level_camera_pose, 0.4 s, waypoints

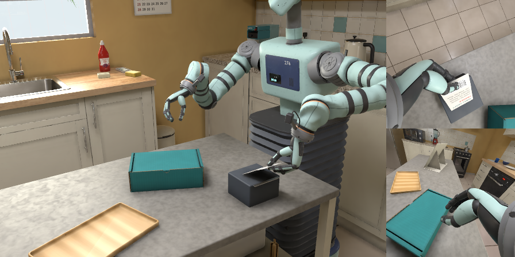R -73 414 1248, 6 84 -54, -99 0 -10, 18, tips 13 24 104, 18 54 105, 3 55 105. L 216 477 964, -78 54 32, -32 -79 53, 0, tips 13 -33 104, 18 -41 105, 3 -41 105. Base. Camera 605, -1 34 94, 100 3 0
R482604562506584446401500490018t500500500i500500500m500500500 L554619491422554532468421553000t500500500i500500500m500500500 B500500500

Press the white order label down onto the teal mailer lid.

R482604562506584446401500490017 L542609499424553537471421554000t501487495i499508497m501503498
